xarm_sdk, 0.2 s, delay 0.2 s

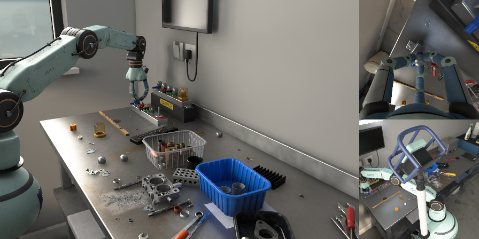R 565 351 57, 0 1 -100, 8 -100 -1, 16, tips 0 -16 146, 16 7 145, -12 10 146. Base. Camera -55 -1033 488, 49 80 -34, 85 -52 1
arm.set_servo_cartesian([564.7, 351.1, 56.9, -179.4, -0.3, 4.5])
arm.set_gripper_position(97)
arm.move_thumb(0.0, -15.8, 145.5)
arm.move_index(15.6, 6.6, 145.2)
arm.move_middle(-11.9, 9.9, 145.5)
base.move(0.0, 0.0, 0.0)

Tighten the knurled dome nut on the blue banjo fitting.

arm.set_servo_cartesian([565.6, 350.7, 58.9, -179.7, -0.5, 2.0])
arm.set_gripper_position(84)
arm.move_thumb(0.0, 8.4, 131.1)
arm.move_index(-17.3, -3.5, 122.2)
arm.move_middle(14.3, -13.0, 121.9)
